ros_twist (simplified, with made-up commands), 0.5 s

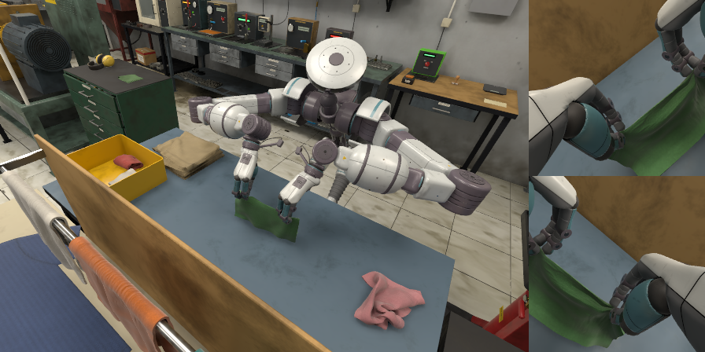R 704 -38 133, 4 1 -100, 97 23 4, 0, tips 22 52 151, 30 73 154, 5 70 153. L 694 148 132, 4 -1 -100, -99 11 -4, 0, tips 23 -50 151, 31 -72 154, 6 -70 153. Base. Camera 1312 462 825, -65 -45 -61, -60 80 5

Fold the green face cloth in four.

right_twist: {linear: {x: 0.071, y: 0.004, z: 0.055}, angular: {x: 0.00, y: 0.00, z: 0.00}}
right_gripper: {position: 0.000}
right_thumb: {thumb_x: 0.000, thumb_y: 0.000, thumb_z: 0.000}
right_index: {index_x: 0.000, index_y: 0.000, index_z: 0.000}
right_middle: {middle_x: 0.000, middle_y: 0.000, middle_z: 0.000}
left_twist: {linear: {x: 0.071, y: 0.005, z: 0.052}, angular: {x: 0.00, y: 0.00, z: 0.00}}
left_gripper: {position: 0.000}
left_thumb: {thumb_x: 0.000, thumb_y: 0.000, thumb_z: 0.000}
left_index: {index_x: 0.000, index_y: 0.000, index_z: 0.000}
left_middle: {middle_x: 0.000, middle_y: 0.000, middle_z: 0.000}
cmd_vel: {linear: {x: 0.000, y: 0.000}, angular: {z: 0.000}}
